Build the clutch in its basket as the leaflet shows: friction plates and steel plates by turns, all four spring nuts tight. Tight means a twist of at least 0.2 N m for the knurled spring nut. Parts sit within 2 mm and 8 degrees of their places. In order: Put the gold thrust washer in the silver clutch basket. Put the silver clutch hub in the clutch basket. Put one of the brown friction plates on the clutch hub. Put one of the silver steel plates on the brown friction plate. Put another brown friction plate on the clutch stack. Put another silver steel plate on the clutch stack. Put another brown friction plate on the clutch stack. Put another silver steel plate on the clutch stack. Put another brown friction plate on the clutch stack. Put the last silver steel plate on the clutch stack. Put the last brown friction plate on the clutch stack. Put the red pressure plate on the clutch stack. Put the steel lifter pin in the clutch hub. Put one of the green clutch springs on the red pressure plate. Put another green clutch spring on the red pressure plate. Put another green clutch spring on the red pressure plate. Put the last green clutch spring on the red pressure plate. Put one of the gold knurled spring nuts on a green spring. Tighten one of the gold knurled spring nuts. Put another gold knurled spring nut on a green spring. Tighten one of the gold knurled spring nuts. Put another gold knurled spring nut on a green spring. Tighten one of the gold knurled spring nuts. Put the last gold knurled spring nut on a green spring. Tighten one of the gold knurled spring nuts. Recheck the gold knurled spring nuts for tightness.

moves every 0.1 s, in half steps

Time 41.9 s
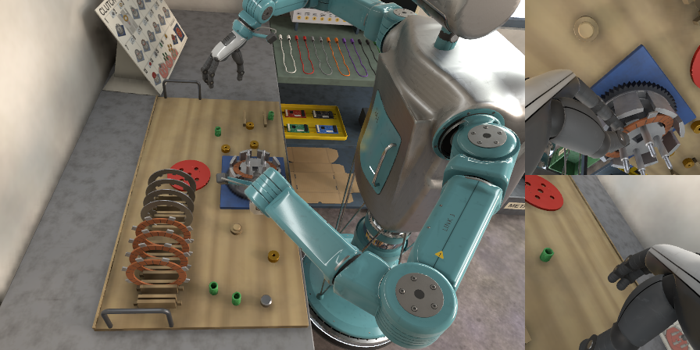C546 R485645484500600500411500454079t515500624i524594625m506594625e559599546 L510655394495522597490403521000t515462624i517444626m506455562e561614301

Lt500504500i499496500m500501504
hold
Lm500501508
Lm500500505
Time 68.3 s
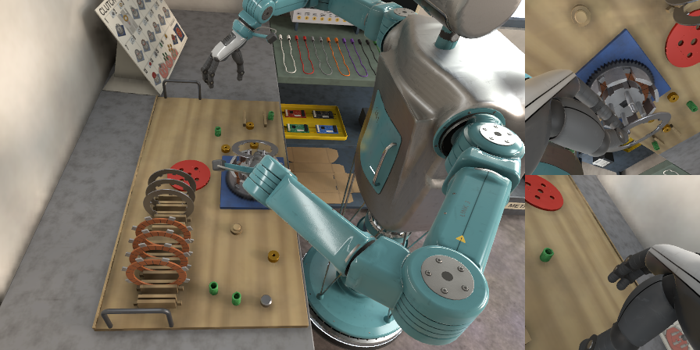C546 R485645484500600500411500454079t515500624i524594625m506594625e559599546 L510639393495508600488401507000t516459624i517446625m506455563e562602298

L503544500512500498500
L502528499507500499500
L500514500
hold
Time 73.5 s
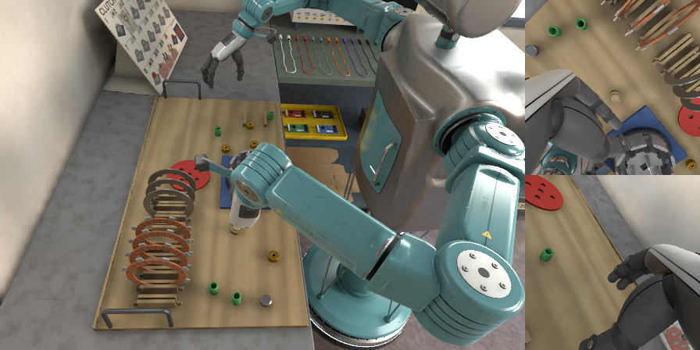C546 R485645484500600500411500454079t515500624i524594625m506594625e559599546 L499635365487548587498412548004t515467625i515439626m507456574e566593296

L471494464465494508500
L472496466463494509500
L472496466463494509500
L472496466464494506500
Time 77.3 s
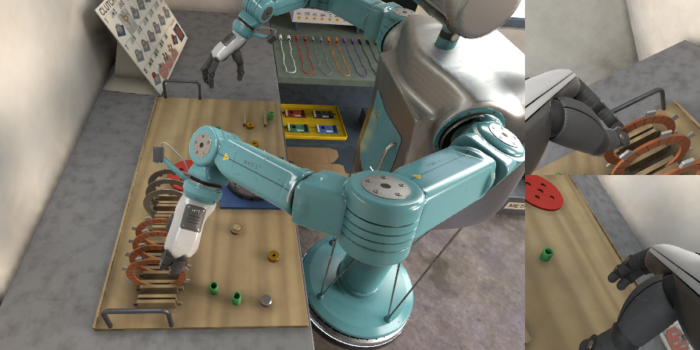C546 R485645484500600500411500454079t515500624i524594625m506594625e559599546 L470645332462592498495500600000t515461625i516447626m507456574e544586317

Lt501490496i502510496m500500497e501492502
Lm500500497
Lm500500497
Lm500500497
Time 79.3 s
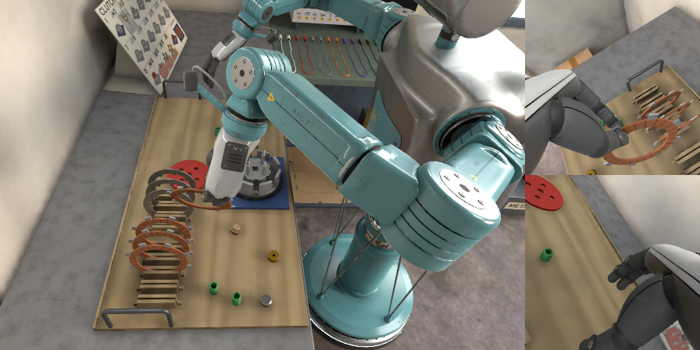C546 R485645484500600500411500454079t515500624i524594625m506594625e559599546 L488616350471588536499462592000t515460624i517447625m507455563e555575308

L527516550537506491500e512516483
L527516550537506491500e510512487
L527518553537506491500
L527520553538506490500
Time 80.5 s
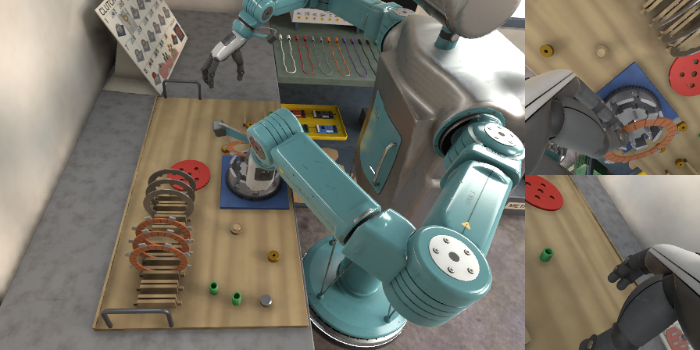C546 R485645484500600500411500454079t515500624i524594625m506594625e559599546 L507632388492537592493407537000t515460624i517447625m507455563e559594300

L518552535526504494500e505534496
L509554518520502497500
L505550506513502497500
L501538502509502498500
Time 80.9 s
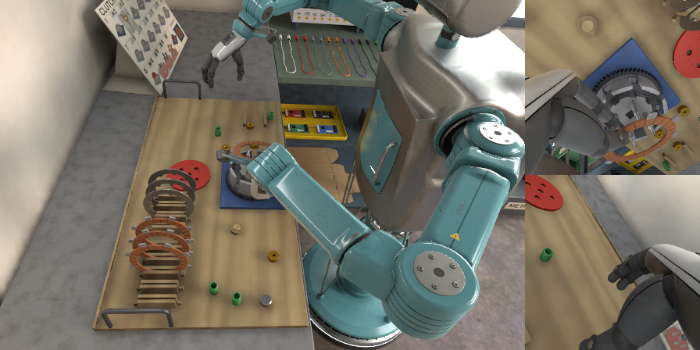C546 R485645484500600500411500454079t515500624i524594625m506594625e559599546 L510641394494523597491403523000t515460624i516447626m507455563e560602300

L500522500
L500508500
hold
hold
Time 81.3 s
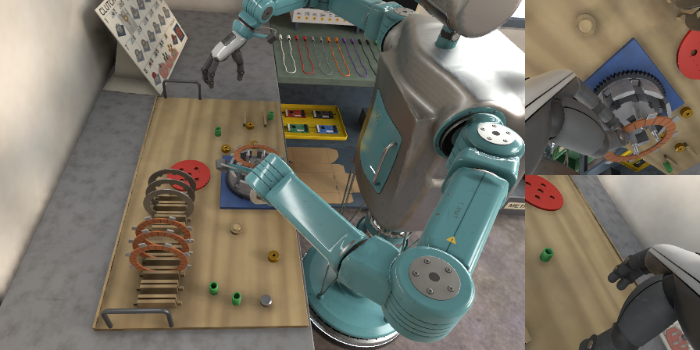C546 R485645484500600500411500454079t515500624i524594625m506594625e559599546 L510645394495521598490403520000t515460624i516447626m507455563e560603300

L500504500
L501510502500498500500
L500518503
L500520503500498500500
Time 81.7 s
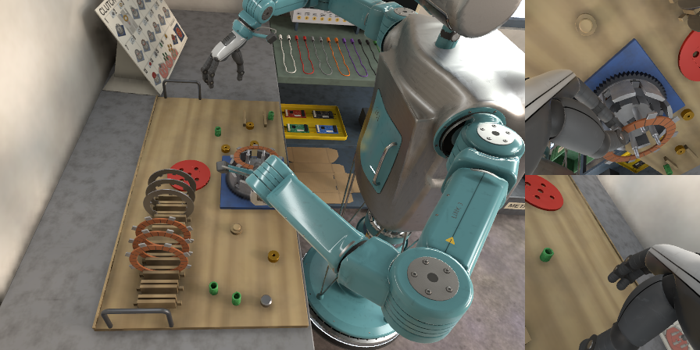C546 R485645484500600500411500454079t515500624i524594625m506594625e559599546 L510647394494521598490403520000t515460624i516447626m507455563e560604300

L501518502500498500500
L500512500
L500512500
L500516500
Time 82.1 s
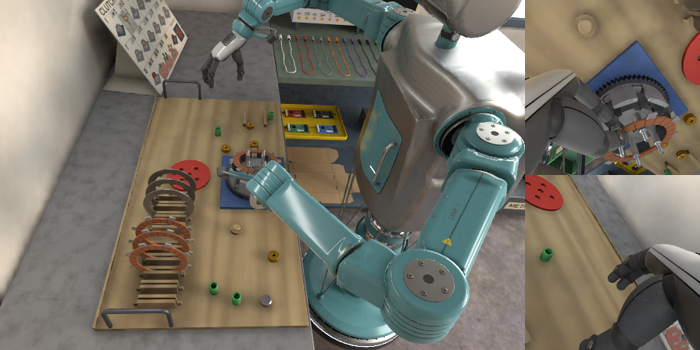C546 R485645484500600500411500454079t515500624i524594625m506594625e559599546 L510651394494521598490403520000t515460624i516447626m507455563e560605300

L500520500
L500520500
L500516500
L500510500
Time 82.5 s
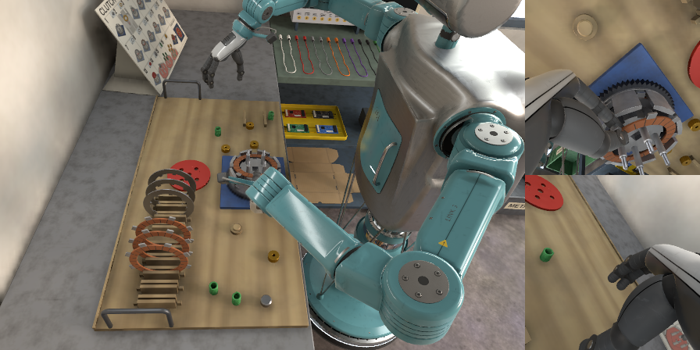C546 R485645484500600500411500454079t515500624i524594625m506594625e559599546 L510655394494521598490403520000t515460624i516447626m507455563e560607301

hold
hold
hold
Lt501495499i501505499
Lt501500500i500501500
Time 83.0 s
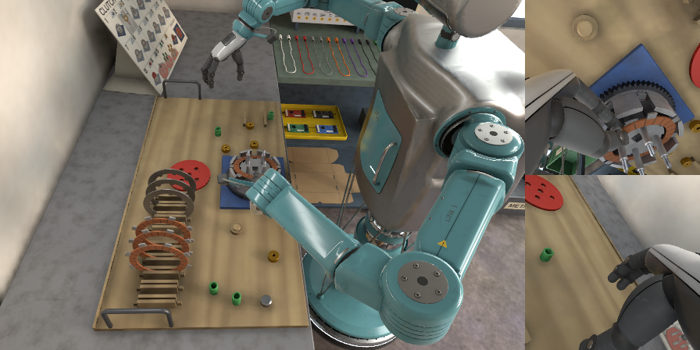C546 R485645484500600500411500454079t515500624i524594625m506594625e559599546 L510655394494521598490403520000t515461624i516447626m507455563e560607301

Lt500501500i500499500
L500500500t500501499i500498499
Lt500502499i500498499
Lt500502500i500497500
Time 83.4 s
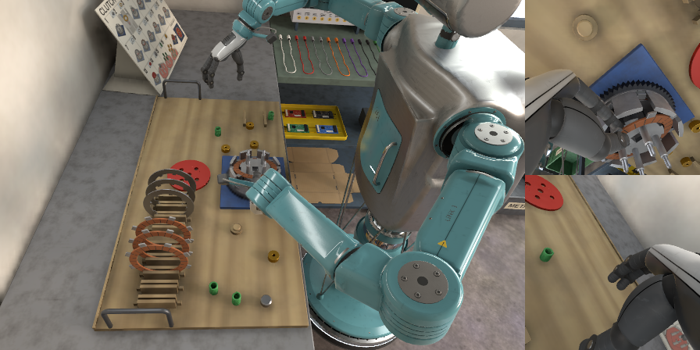C546 R485645484500600500411500454079t515500624i524594625m506594625e559599546 L510655394494521598490403520000t515463624i516445625m507455563e560607301

Lt500503500i499496500
Lt500501500i499496500
L501498482t500502500i499494500m500500502
L501494448i499494500m500503504
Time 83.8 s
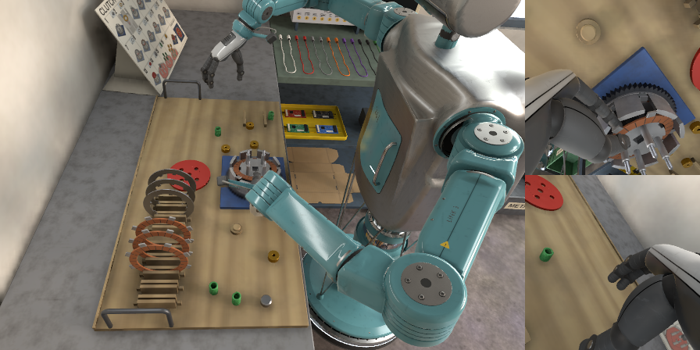C546 R485645485500600500411500454079t515500624i524594625m506594625e559599546 L510655391494521598490403520003t515465624i516440625m507455564e561607300

L502494439m500501507
L502496468i500499500m500500504
L501498494500500500500i500502500m500500503
L498500501m500500502
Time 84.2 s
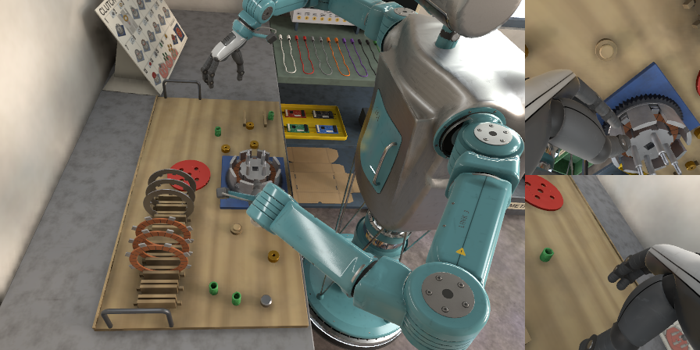C546 R485645485500600500411500454079t515500624i524594625m506594625e559599546 L510654385493521598490403520004t515466624i515438625m507457570e566607297

hold
Lm499500502
L500498500m499500502
L500484497m500500502
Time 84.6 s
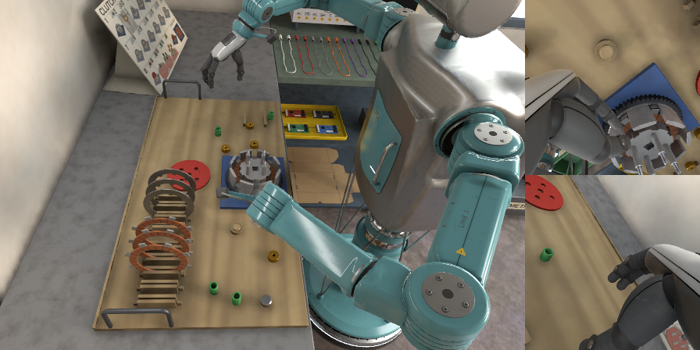C546 R485645485500600500411500454079t515500624i524594625m506594625e559599546 L510654385493521598490403520003t515466624i515439625m506457572e566607297

L499468493m500500502
L496450488496500501500m500499502
L492438486490500500500e499466498
L483440488481500502500e483460508
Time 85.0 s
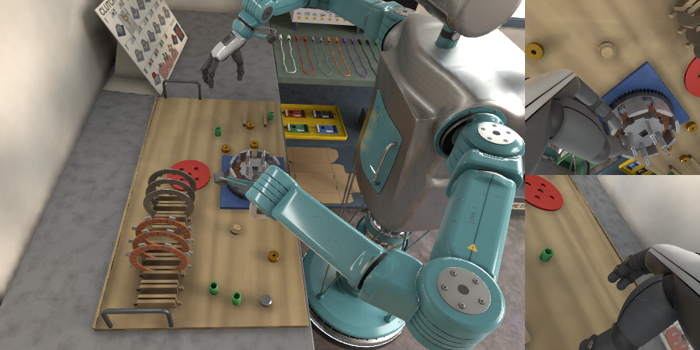C546 R485645484500600500411500454079t515500624i524594625m506594625e559599546 L509643382493526596491404525003t515466624i515439625m506456574e567602296

L472452491474500503500e470462517
L464466493467498504500
L461472496464498503500
L461480496463498504500
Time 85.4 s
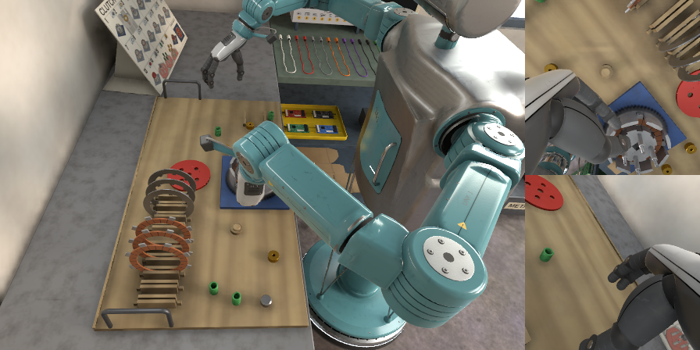C546 R485645484500600500411500454079t515500624i524594625m506594625e559599546 L501636380491548587493412548003t515466624i515439625m506456574e559594301

L459486497463498504500
L459492497463498504500
L459496497463498504500
L459496497463500504500
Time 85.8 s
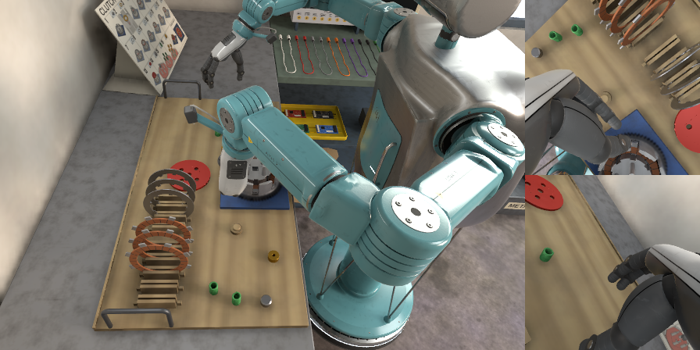C546 R485645484500600500411500454079t515500624i524594625m506594625e559599546 L494635379489568573494426567003t515466624i515439625m506456574e549587310

L462496497463498504500
L460496499463498504500
L460498499463498504500e466468563
L460498499463498504500
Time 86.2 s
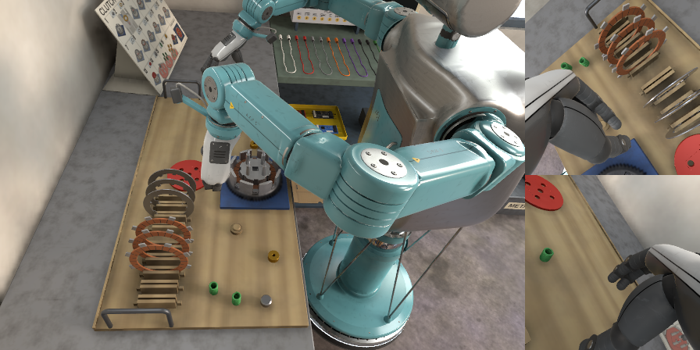C546 R485645484500600500411500454079t515500624i524594625m506594625e559599546 L485635377486585551495448585003t515466624i515439625m506456574e541581323

L460496499463498504500
L459500497463500504500
L459500497464500506500
L462498497464498506500
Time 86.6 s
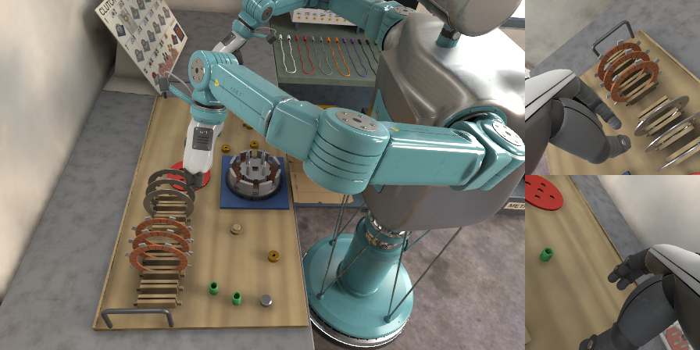C546 R485645484500600500411500454079t515500624i524594625m506594625e559599546 L475635376483596523496476597003t515466624i515439625m506456574e535578337

L463500499463498504500
L464508500467498504500
L467516501473500504500
L476520499483500504500
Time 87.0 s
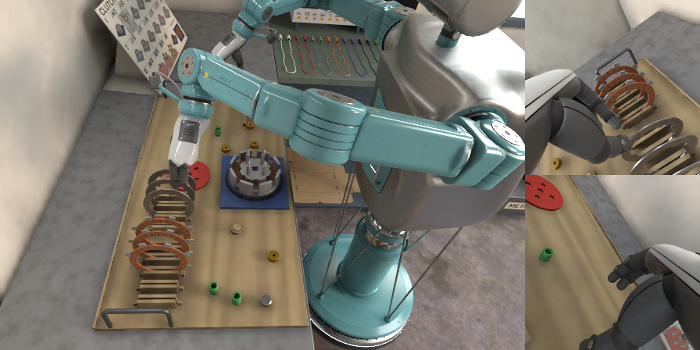C546 R485645485500600500411500454079t515500624i524594625m506594625e559599546 L468637375481598501495498600003t515466624i515439625m506456574e531580352

L486520498491500502500
L494514499497500503500
hold
hold
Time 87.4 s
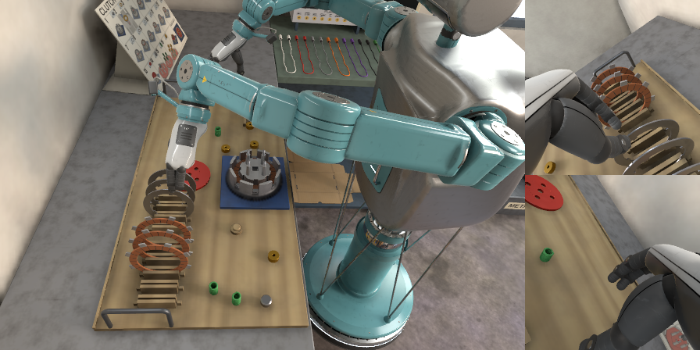C546 R485645484500600500411500454079t515500624i524594625m506594625e559599546 L466640374479598499495500600003t515466624i515439625m506456574e530582355

hold
L499504498
L496510498500500497500
L493520498
L494524499500500497500
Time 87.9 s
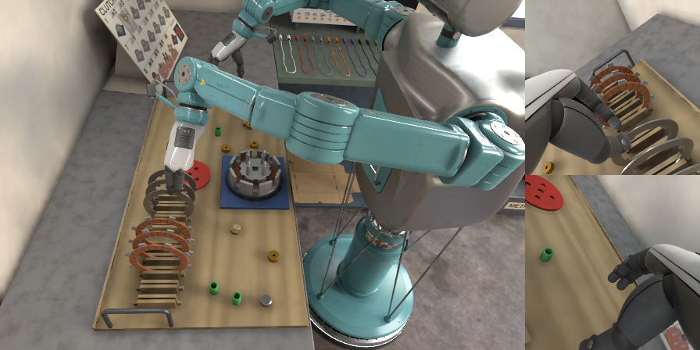C546 R485645484500600500411500454079t515500624i524594625m506594625e559599546 L466642374481598499495500600003t515466624i515439625m506456574e530584356

L496522501
L497514500
hold
L500502500
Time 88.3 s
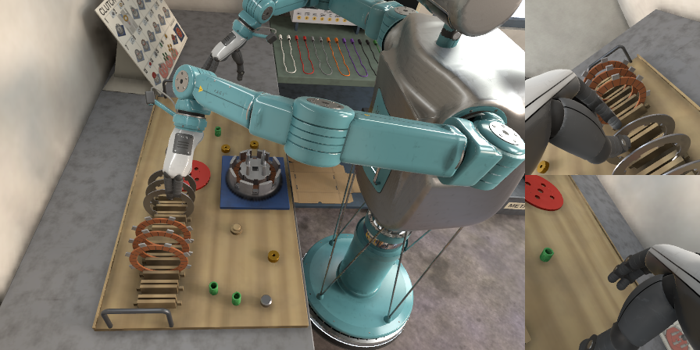C546 R485645484500600500411500454079t515500624i524594625m506594625e559599546 L465645374481598499495500600003t515466624i515439625m506456574e530586356

hold
Lt500497500i501504500
hold
Li501504500
Lt500497500i500504500
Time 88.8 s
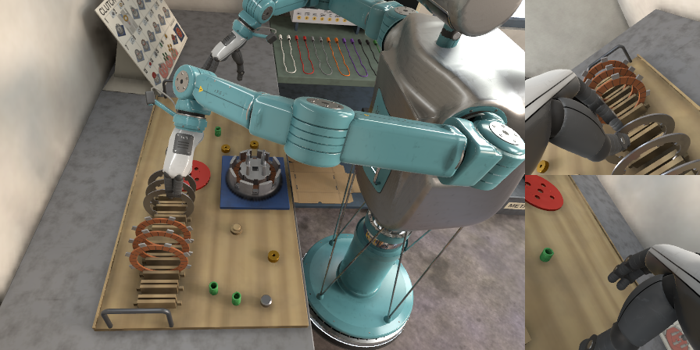C546 R485645484500600500411500454079t515500624i524594625m506594625e559599546 L465645374481598499495500600000t515464624i516443625m506456574e529586356

Li500504500
Lt500497500i500504500
Lt500497501i501504500
Lt499499500i500503500
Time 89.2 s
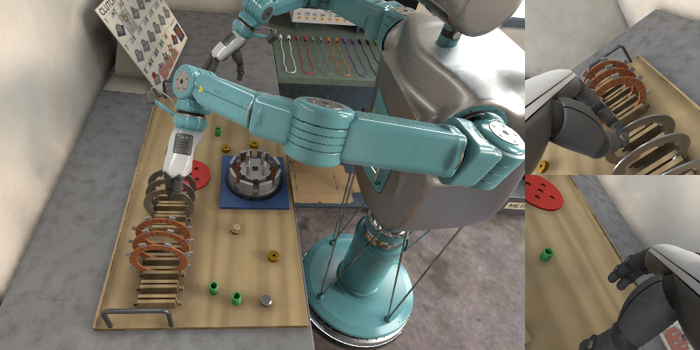C546 R485645484500600500411500454079t515500624i524594625m506594625e559599546 L465645374481598499495500600000t515461624i516446626m506456574e529586356

Lt500498499i501504499
Lt501494497i501507497m500500497
Lt501491496i501509496
Lm500500497
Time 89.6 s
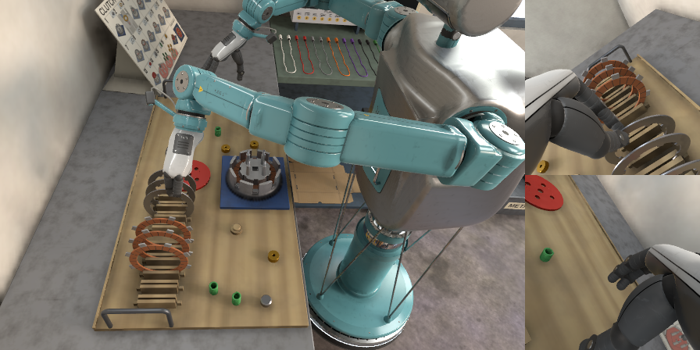C546 R485645484500600500411500454079t515500624i524594625m506594625e559599546 L465645374481598499495500600000t515461624i517448625m506456572e529586356

Lt501490497m500500497
Lm500500497
Lm500500497
Lt501491497i502509497m500500497
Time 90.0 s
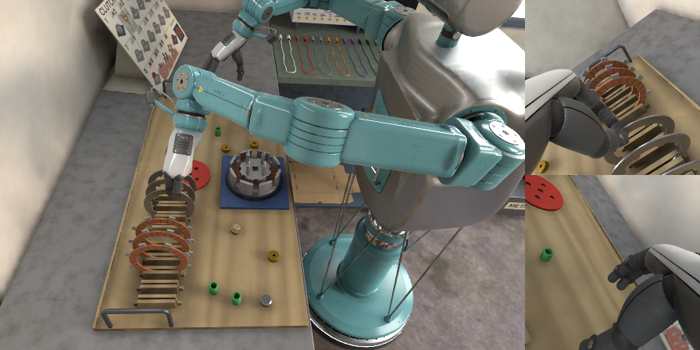C546 R485645484500600500411500454079t515500624i524594625m506594625e559599546 L465645374481598499495500600000t516460624i517448625m506456569e529586356

hold
L500494500m500500497
L499484498
L502464499m500500497e503474500
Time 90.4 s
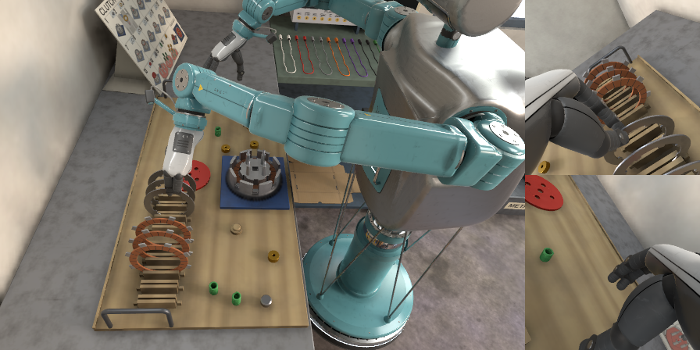C546 R485645484500600500411500454079t515500624i524594625m506594625e559599546 L465644374481598499495500600000t516460624i517448626m506456565e530585356

L506442501
L514422502
L527408501
L535406502502500499500
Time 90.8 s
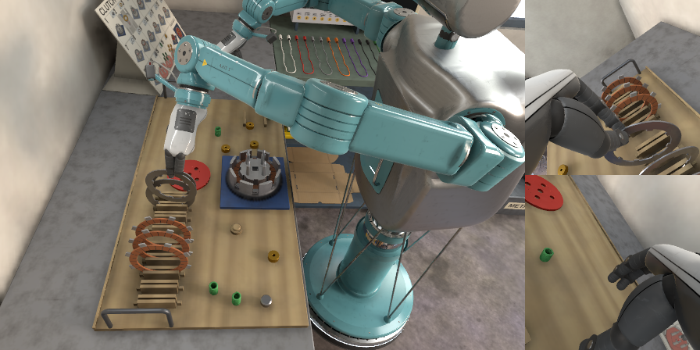C546 R485645484500600500411500454079t515500624i524594625m506594625e559599546 L468628374481598499495500600000t515460624i517448625m506456563e532576354

L538414503504500499500e524444478
L538434503512500498500e527442476
L535462505522500498500e526454466
L532486508530500496500e523470458
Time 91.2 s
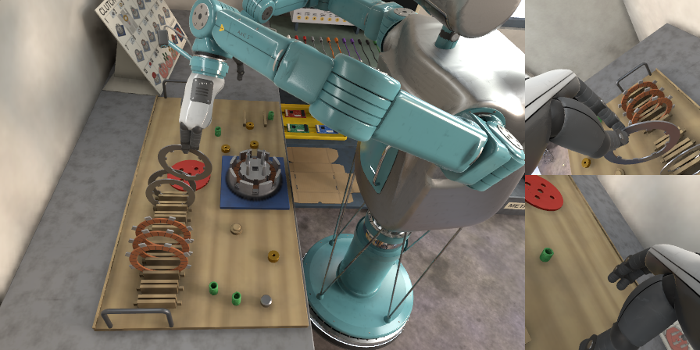C546 R485645485500600500411500454079t515500624i524594625m506594625e559599546 L476614375481598508496491600000t515460624i517448626m506456563e537565348

L530502509535502495500e520486448
L529510510537502496500e516502441
L529512510537502496500e515512439
L529514510539502494500e515518439
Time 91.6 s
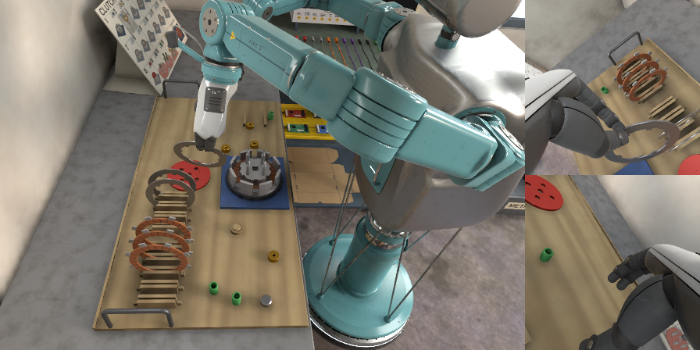C546 R485645484500600500411500454079t515500624i524594625m506594625e559599546 L483615379484593534496465594000t515460624i517448625m506456563e541564336

L527514511540502496500
L527514511539502497500
L529514510537502496500
L528514509539502494500t503492497m500499499
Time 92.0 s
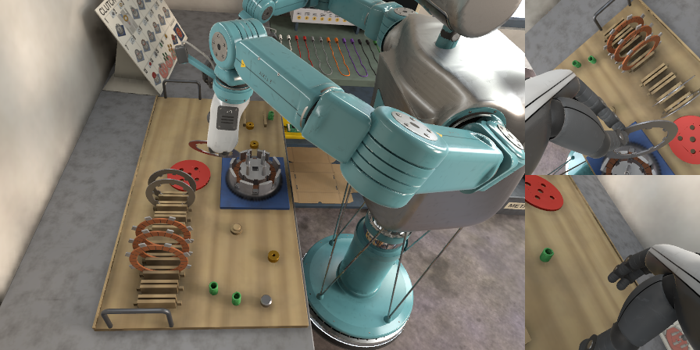C546 R485645484500600500411500454079t515500624i524594625m506594625e559599546 L489618382487580559496440580000t515460624i517448626m506456563e545570324

L528514509540502496500
L529516510539502497500
L528518513537502496500
L530524515537502496500
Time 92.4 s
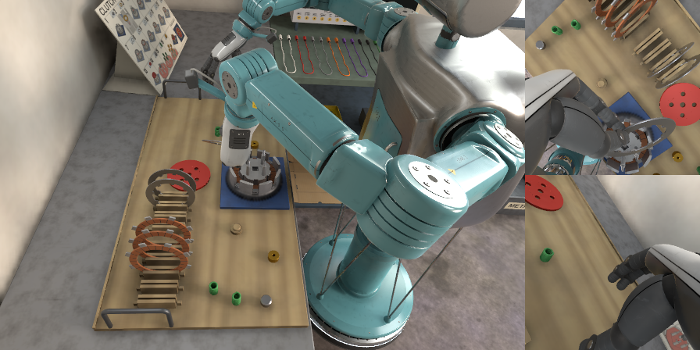C546 R485645484500600500411500454079t515500624i524594625m506594625e559599546 L495621385490560579495420560000t516461624i518448625m506455562e550578312

L531530513539502497500
L531534513540502496500
L533536515539502494500
L533538515537502496500
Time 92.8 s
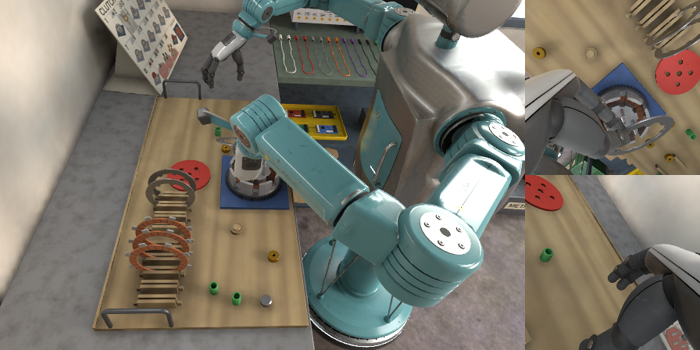C546 R485645484500600500411500454079t515500624i524594625m506594625e559599546 L502627389492536593493407535000t516461624i518448625m506455562e556589303

L533538515539502497500
L530540515539502497500
L527544514535502495500
L519550511529500497500
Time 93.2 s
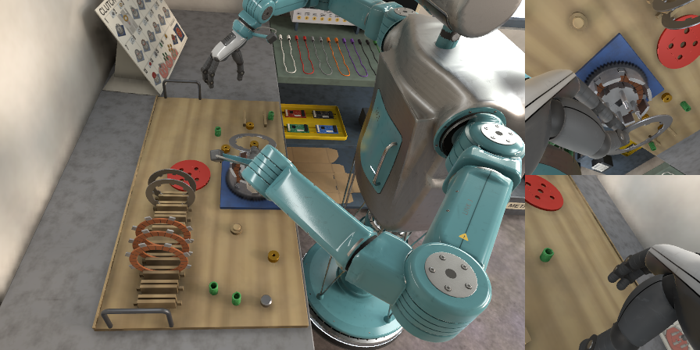C546 R485645484500600500411500454079t515500624i524594625m506594625e559599546 L508635393494509599491401509000t516461624i518448625m506455562e562600298

L509554505522500498500
L506550501514500499500
L503538500510500500500
L500522500
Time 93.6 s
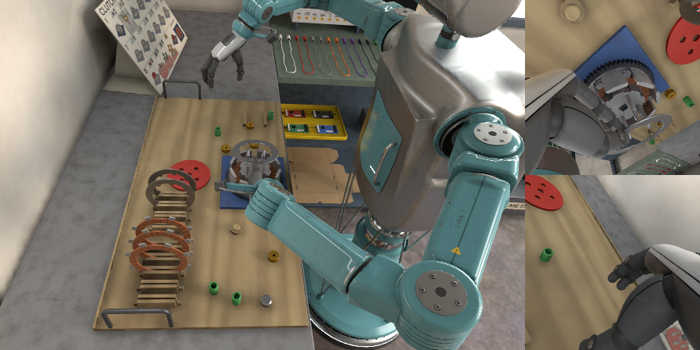C546 R485645484500600500411500454079t515500624i524594625m506594625e559599546 L510644394494498600490401497000t516461624i518448625m506455562e565608298

L500510500
hold
hold
hold
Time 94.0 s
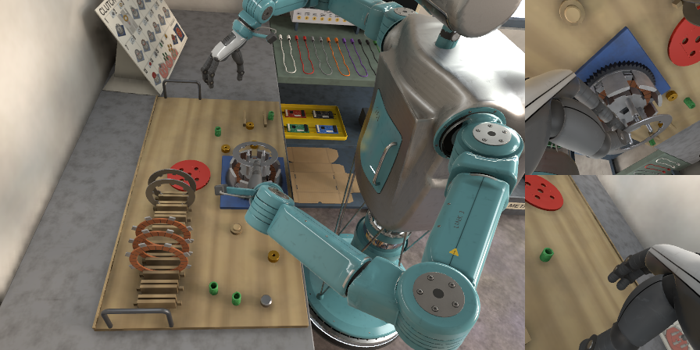C546 R485645484500600500411500454079t515500624i524594625m506594625e559599546 L510646394494496600490401496000t516461624i518448625m506455562e565609298

L500504500
L500510500497502500500
L503516500494502499500
L504520499492502499500
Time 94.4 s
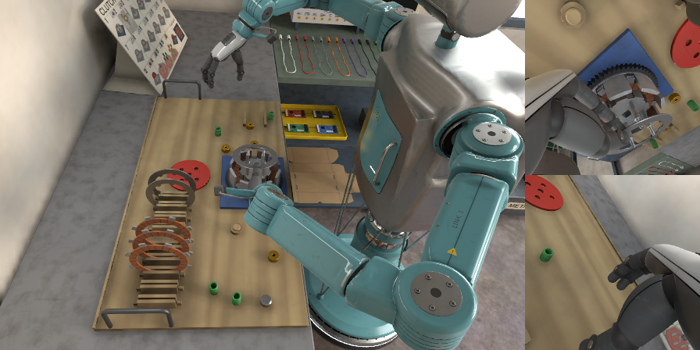C546 R485645484500600500411500454079t515500624i524594625m506594625e559599546 L510648394495499600490401498000t516461624i518448625m506455562e564609298

L503516500
L501512502496500501500
L501512502497500500500
L500514500
